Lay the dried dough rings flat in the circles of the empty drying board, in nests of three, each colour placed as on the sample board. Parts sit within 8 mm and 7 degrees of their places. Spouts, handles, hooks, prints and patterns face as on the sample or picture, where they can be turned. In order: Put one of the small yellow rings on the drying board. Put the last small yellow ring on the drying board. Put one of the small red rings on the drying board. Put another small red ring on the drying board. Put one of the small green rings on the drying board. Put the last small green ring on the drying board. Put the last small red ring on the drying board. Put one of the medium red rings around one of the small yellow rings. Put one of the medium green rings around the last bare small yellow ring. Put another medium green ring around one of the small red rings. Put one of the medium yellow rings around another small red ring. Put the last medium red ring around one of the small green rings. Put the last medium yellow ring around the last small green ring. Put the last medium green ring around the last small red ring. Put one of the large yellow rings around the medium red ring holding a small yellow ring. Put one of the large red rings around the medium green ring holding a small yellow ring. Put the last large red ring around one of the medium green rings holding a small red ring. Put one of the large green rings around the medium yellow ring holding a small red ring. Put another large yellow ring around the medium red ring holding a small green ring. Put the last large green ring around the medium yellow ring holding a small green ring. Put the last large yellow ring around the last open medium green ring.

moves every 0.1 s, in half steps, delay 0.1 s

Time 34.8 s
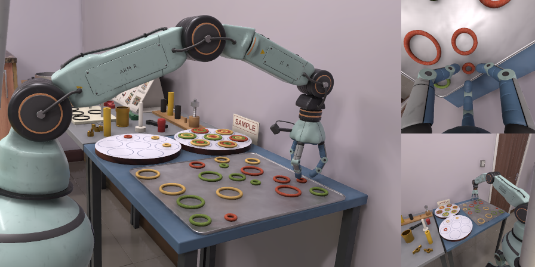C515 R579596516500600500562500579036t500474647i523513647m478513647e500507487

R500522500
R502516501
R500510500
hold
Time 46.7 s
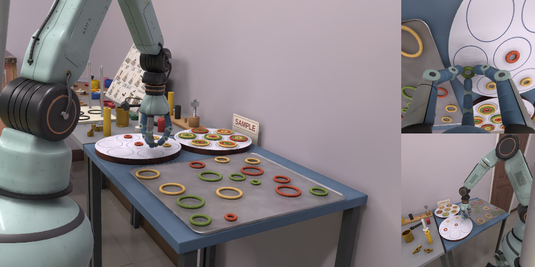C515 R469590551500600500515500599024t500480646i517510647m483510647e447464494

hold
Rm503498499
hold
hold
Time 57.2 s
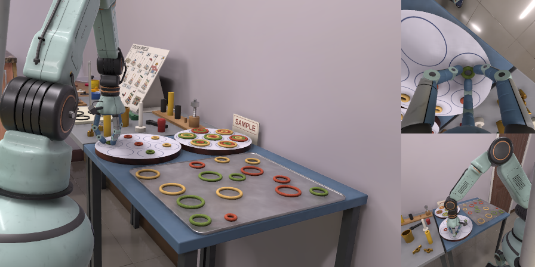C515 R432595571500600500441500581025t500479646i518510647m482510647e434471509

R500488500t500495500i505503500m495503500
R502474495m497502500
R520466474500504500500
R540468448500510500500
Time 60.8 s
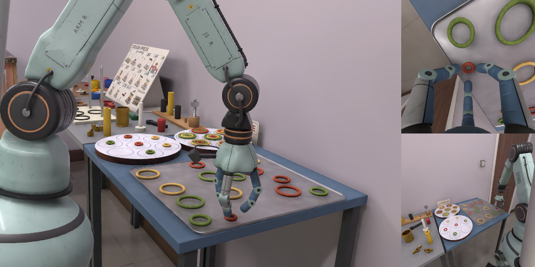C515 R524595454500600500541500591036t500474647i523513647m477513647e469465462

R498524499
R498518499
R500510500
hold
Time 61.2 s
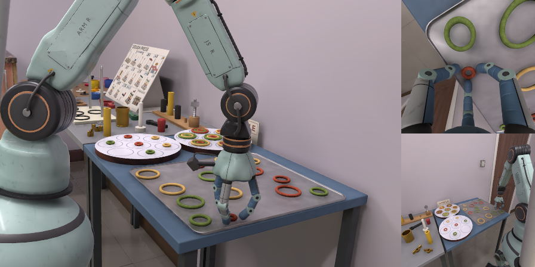C515 R524600454500600500541500591036t500474647i523513647m477513647e472467461

hold
Rt500505500i495498500m504498500
hold
R500500500t500505500i495498500m504498500
Rt500505500i496497500m504498500
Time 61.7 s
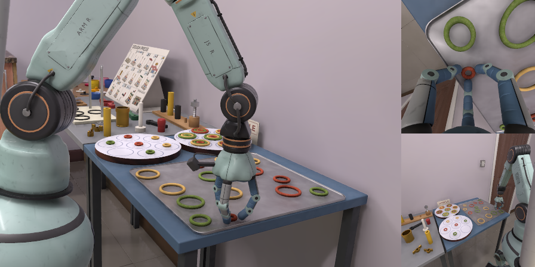C515 R524600454500600500541500591029t500478646i519511647m480511647e472467461

Rt500505500i496497500m504498500
Rt500501499i498499499m502499499
Rt500502498i495497497m505497497
hold
Rt500503499i496498498m504498498
Rm503499499
hold
R500498500m503498499
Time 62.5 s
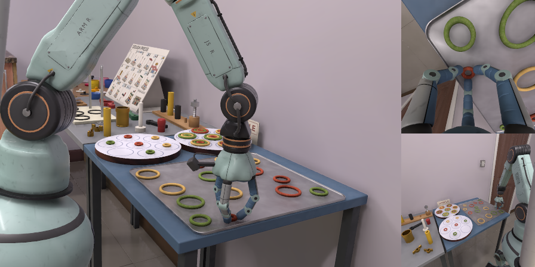C515 R524600454500600500541500591024t500480646i517510646m482510646e472467461

R500490500
R500480500
R493464512
R476448529
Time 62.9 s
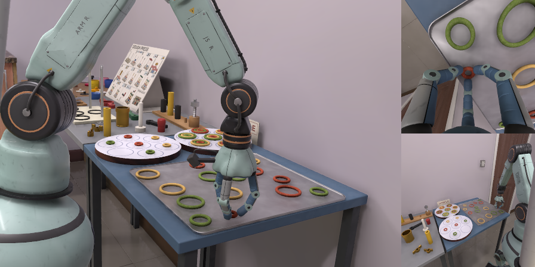C515 R524598454500600500541500591024t500480646i517510646m482510646e470466462

R459450550
R442468568
R434484580
R430494585
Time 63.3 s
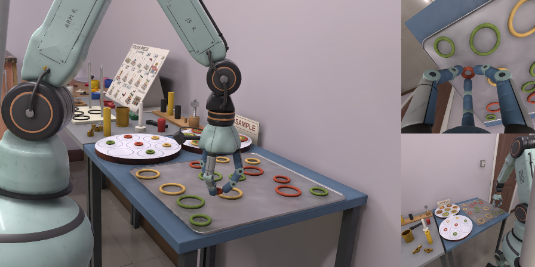C515 R514588466501600500541500591024t500480646i517510646m482510646e458460465

R431500583501500503500
R430500585
R431500583
R428502584
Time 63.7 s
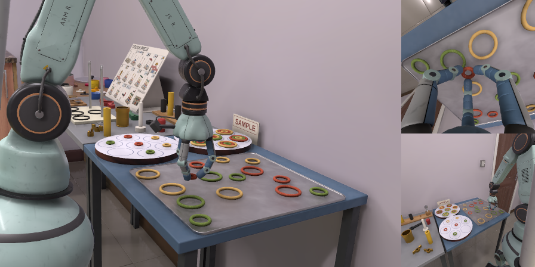C515 R501587482500600499541500591024t500480646i517510646m482510646e448457468

R430502585
R431500583
R430500585
R433500584
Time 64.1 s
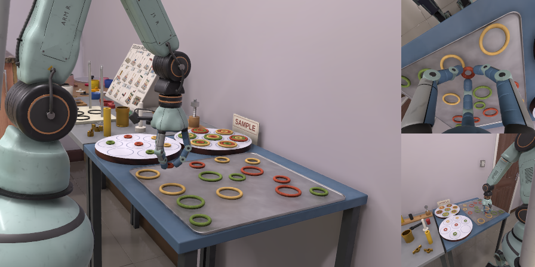C515 R485587501501600499541500591024t500480646i517510646m482510646e442455470

R433500584
R430502585
R430502585
R429500587
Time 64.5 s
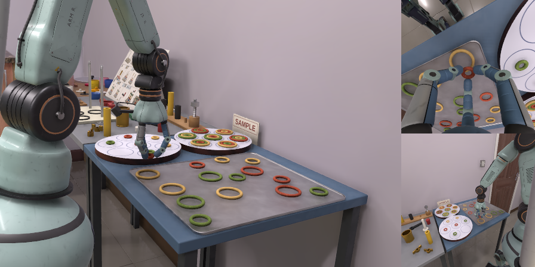C515 R468587521501600500541500591024t500480646i517510646m482510646e440456474

R432500586501500503500
R433502584
R435506583
R438508578
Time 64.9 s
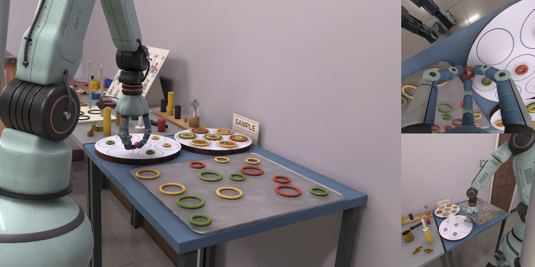C515 R455587537500600500541500591024t500480646i517510646m482510646e439458483

R449512561i498498499
R467516540
R486514518
R497508507
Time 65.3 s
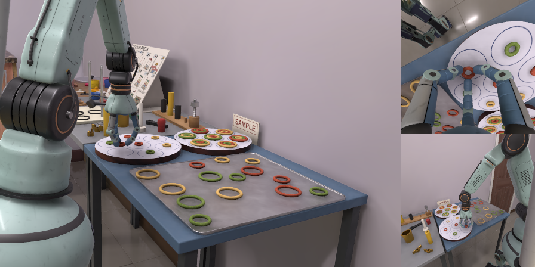C515 R444590550500600500541500591024t500480646i517510646m482510646e438461492

hold
hold
hold
R499512502
R499522502
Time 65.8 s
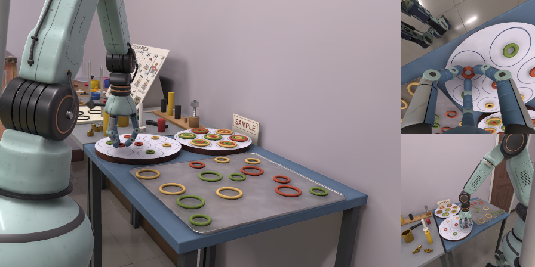C515 R444591551500600500541500591024t500480646i517510646m482510646e438462494

R499522502
R499518502
R500510500
hold
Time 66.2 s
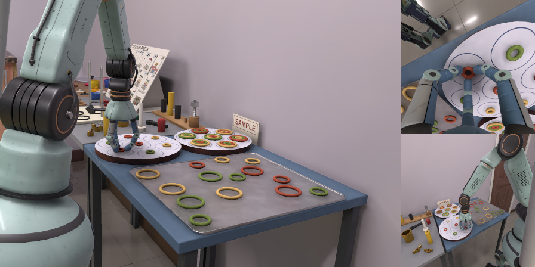C515 R444595551500600500541500591024t500480646i517510646m482510646e439464497

hold
Rt500502499i497499499m503499499
Rt500501500i499500500m501500500
Rt500499500i501501500m499500500
R500496500t500497500i503502500m497501500
R500486500t500495500i505502500m495502500
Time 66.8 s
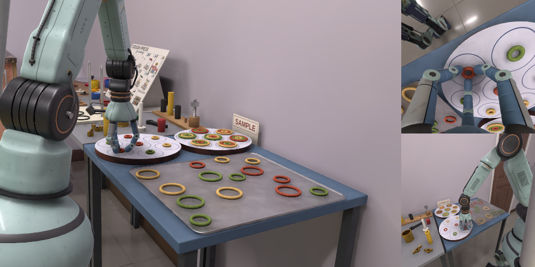C515 R444595551500600500541500591026t500479646i519511647m482510647e439464497

R504476500t500485500i512507500m487507500
R531468494498496499500m489507500
R560468487498492499500
R582476481500490500500
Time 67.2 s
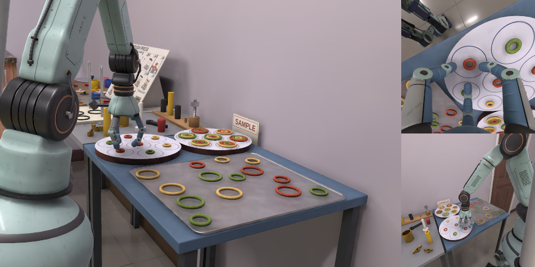C515 R448590550500600500539500592052t500466647i529517647m471517646e439462494

R594488480500486500500
R600496481500484500500
R601500479500484500500
R601500479501484498500
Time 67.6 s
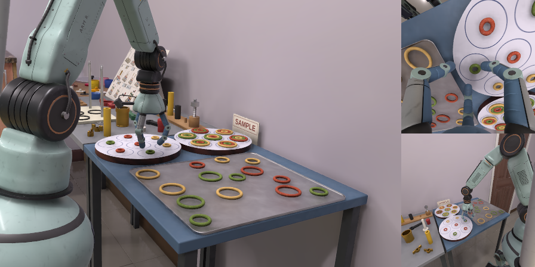C515 R469588546499600500530500595056t500464646i531518646m469518646e444462490

R602500477499484497500
R599504478499484497500
R598508480501484498500
R590520483501484498500
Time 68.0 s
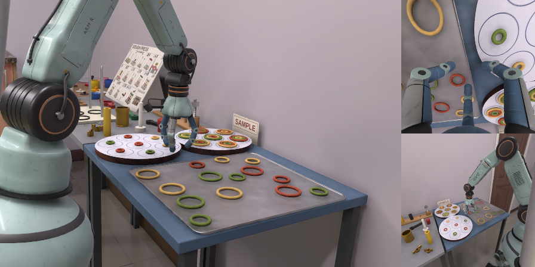C515 R490588541499600500518500598056t500464646i531518646m469518646e452464490

R576530485499486497500
R549534489499488497500
R520528494501490498500
R504516500
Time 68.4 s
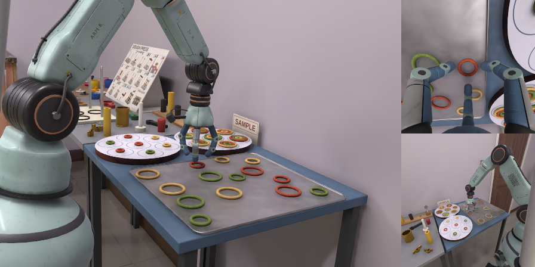C515 R504594538500600500508500600056t500464646i531518646m469518646e461470493

R500504500
hold
hold
R500512500
R502522501
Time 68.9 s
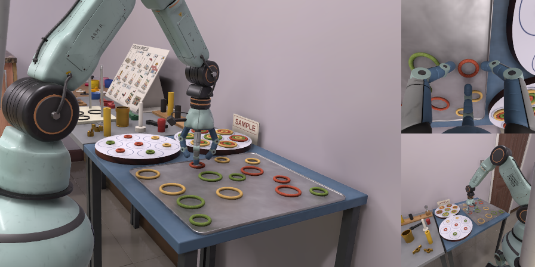C515 R504595538500600500507500600056t500464646i531518646m469518646e462470493

R502524501
R502518501
R500510500
hold
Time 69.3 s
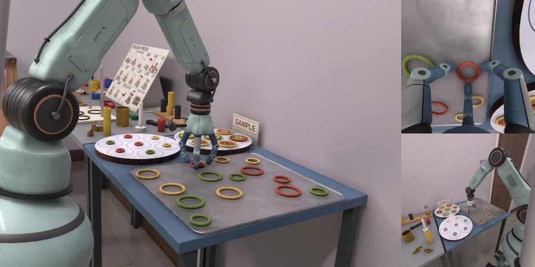C515 R505600538500600500507500600056t500464646i531518646m469518646e464473495

hold
Rt500505500i496498500m504498500
hold
Rt500505500i496498500
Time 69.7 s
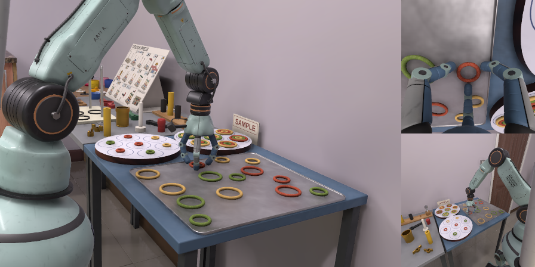C515 R505600538500600500507500600052t500467646i529517646m470517646e464473495

Rt500505500i496498500m504498500
Ri496498500m504498500
Rt500501500i500499500m500500501
Rt500503499i496497499m504498499
hold
Rt500504499i495497499m505497499
hold
R500500500
hold
R500492500
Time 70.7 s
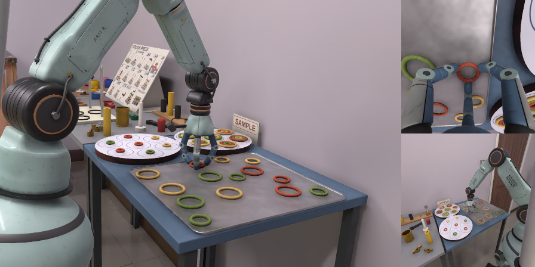C515 R505600538500600500507500600044t500471647i526515647m474515647e464473495

R500480500
R493464512
R480448531
R462448553
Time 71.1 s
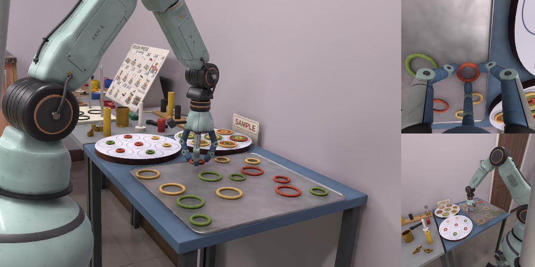C515 R504596539500600500507500600043t500471647i526515647m474515647e462471494

R448464573
R442484584499500502500
R439496589
R437500590
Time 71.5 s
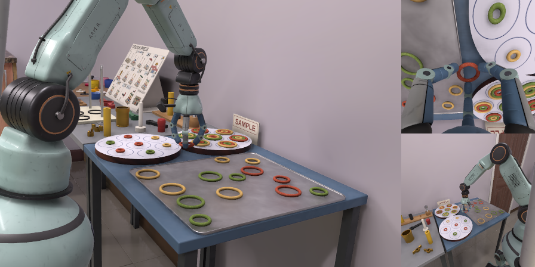C515 R494588553500600500507500600043t500471647i526515647m474515647e456470497

R437500588
R439500589
R440502587
R441504585
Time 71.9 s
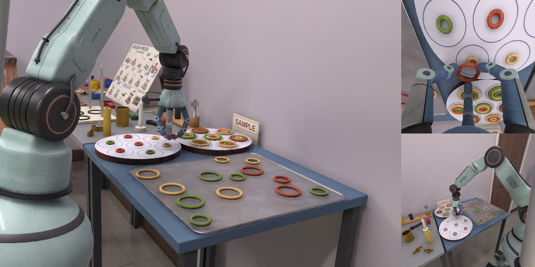C515 R480587573500600500507500600043t500471647i526515647m474515647e452474507

R443508580
R455512563
R472516540
R487514520
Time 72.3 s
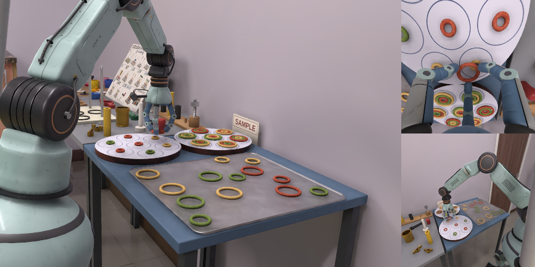C515 R469589589500600500507500600043t500471647i526515647m474515647e448481517

hold
hold
hold
hold
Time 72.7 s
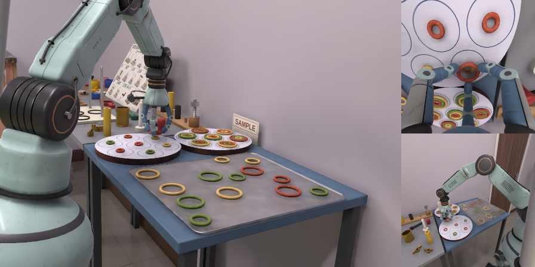C515 R467591592500600500507500600043t500471647i526515647m474515647e448483519

R501510498
R501518498
R501518498
R500516500
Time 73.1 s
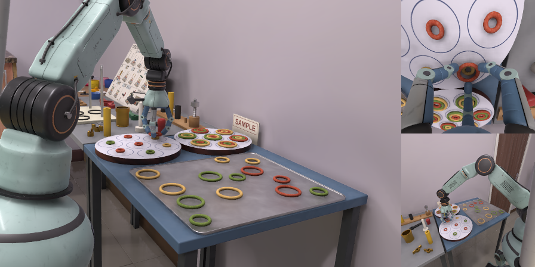C515 R467593592500600500507500600043t500471647i526515647m474515647e448484520

R500512500
R500508500i495498498
R500504500
R500502500
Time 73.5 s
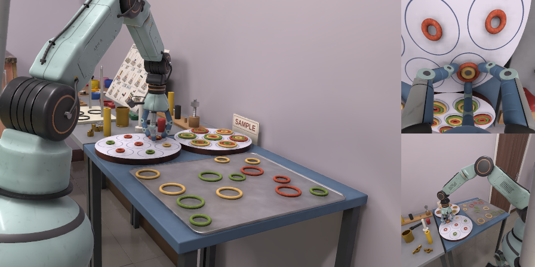C515 R467596592500600500507500600043t500471647i526515647m474515647e448485521

hold
hold
Rt500501499i498499499m502499499
R500500500t500501500i500499500m501500500
Rt500498500i502501500m498501500
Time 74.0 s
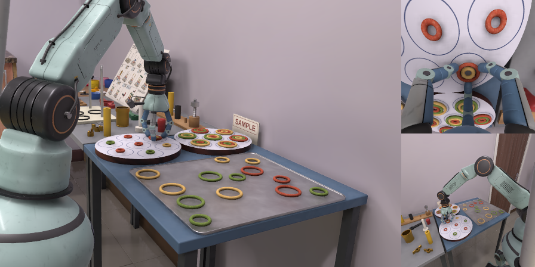C515 R467596592500600500507500600043t500471647i526515646m474515647e448485521

R500498500t500496500i503502500m496502500
R500488500t500493500i505503500m494503500
R504474495m496502500
R521466477t500497500
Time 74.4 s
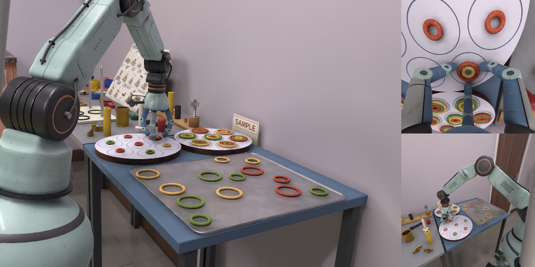C515 R467595592500600500507500600051t500467647i529517647m470517647e448485520

R543466451500502500500
R558476432500506500500
R566488424498506499500
R569496421498506499500
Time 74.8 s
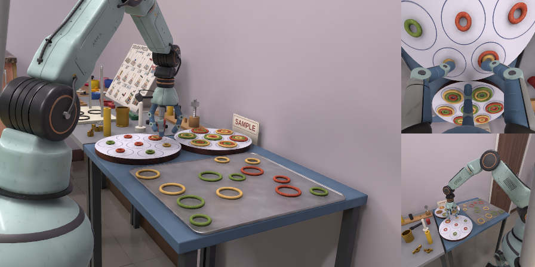C515 R477588580500600501510499600057t500464647i531518647m468518647e451478513

R573500418498506499500
R573500418500506500500
R569500421500506500500
R569500421498508499500
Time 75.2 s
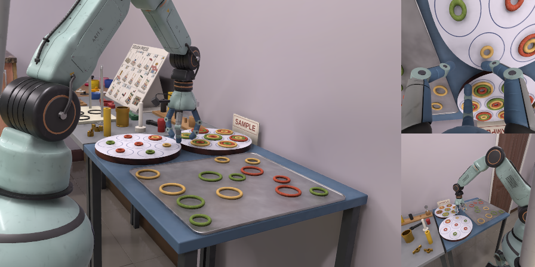C515 R492588563500600501514499599057t500464647i531518647m468518647e456473503

R569500421498508499500
R571500418498506499500
R570500419500506500500
R572500420500506500500
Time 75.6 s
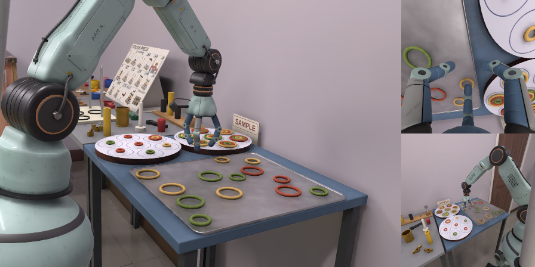C515 R508588545500600500519500598057t500464647i531518647m468518647e461471495

R572500420498506499500
R572502420498506499500
R569508423499506497500
R562520429499508497500
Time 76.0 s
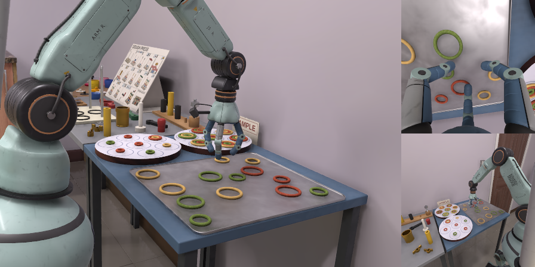C515 R523588528499600500523500597057t500464647i532518647m468518647e467471489

R552530440498508499500
R534534462
R516530483500504500500
R504516495
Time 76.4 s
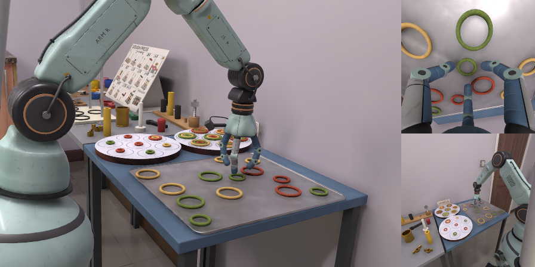C515 R533594517499600500528500596057t500464647i532518647m468518647e474474486

hold
hold
hold
R500512500
R500522500
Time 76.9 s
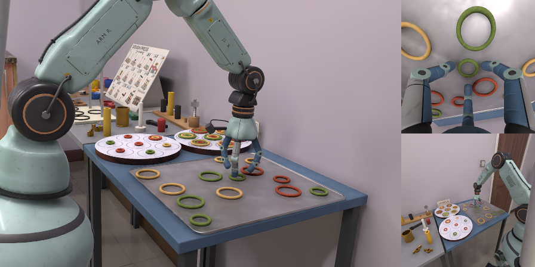C515 R533595517500600500528500596057t500464647i532518647m468518647e475475486

R502524501
R502518501
R500510500
hold
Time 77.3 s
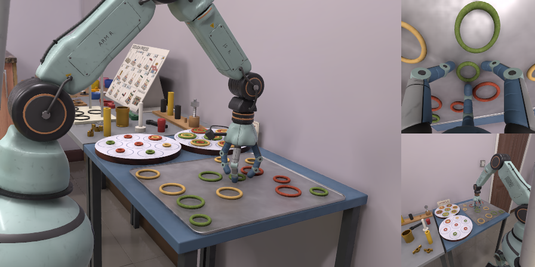C515 R533600517500600500528500596057t500464647i532518647m469518647e477477487

hold
hold
Rt500505500i496498500m504498500
hold
Rt500505500i496498500
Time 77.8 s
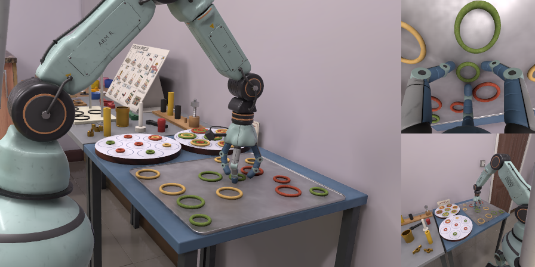C515 R533600517500600500528500596055t500465647i531518647m469518646e477477487

Rt500505500i496497500m504498500
Rt500505500i496497500m504498500
Rt500505500i496497500m504498500
Rt500502499i497499499m502499499
R500502500t500503498i495497498m504498498
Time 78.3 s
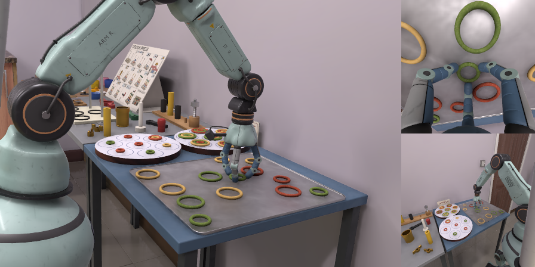C515 R533600517500600500528500596044t500471647i526515647m473516646e477477487

Rm504498499
Rt500503499
R500500500i496498499
R500498500
R500492500
R500480500
R492464509
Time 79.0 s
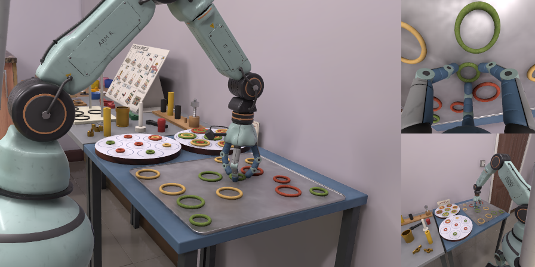C515 R533599517500600500528500596044t500471646i526515647m473516646e476477487

R474448526
R454448545
R438466562
R429486573
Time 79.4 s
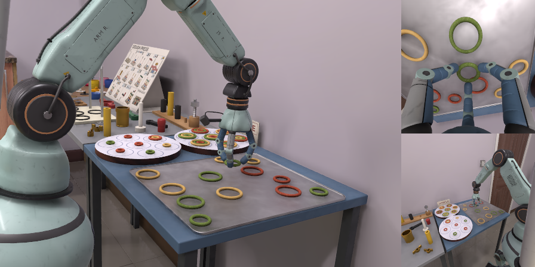C515 R528590522500600500528500596044t500471646i526515647m473516646e470472486

R425496576
R424498578
R425500576
R422500577
